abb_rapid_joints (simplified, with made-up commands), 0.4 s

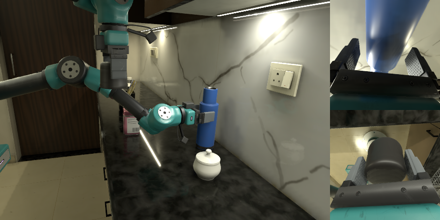R joints -22 24 88 -19 77 -163, 596 -172 333, 0 -1 -100, 19 -98 1, 73. L joints -14 72 61 -148 51 137, 947 -23 156, 98 18 0, -18 98 0, 94. Camera 568 -767 409, 27 92 -29, 96 -27 4
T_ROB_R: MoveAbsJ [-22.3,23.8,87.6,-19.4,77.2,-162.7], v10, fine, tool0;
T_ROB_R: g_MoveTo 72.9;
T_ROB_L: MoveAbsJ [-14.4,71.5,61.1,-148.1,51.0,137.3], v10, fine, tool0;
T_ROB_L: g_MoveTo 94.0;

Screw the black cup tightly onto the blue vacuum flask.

T_ROB_R: MoveAbsJ [-22.3,23.8,87.5,-19.3,77.3,-162.7], v10, fine, tool0;
T_ROB_R: g_MoveTo 63.3;
T_ROB_L: MoveAbsJ [-13.6,75.5,51.7,-146.6,46.0,134.1], v100, fine, tool0;
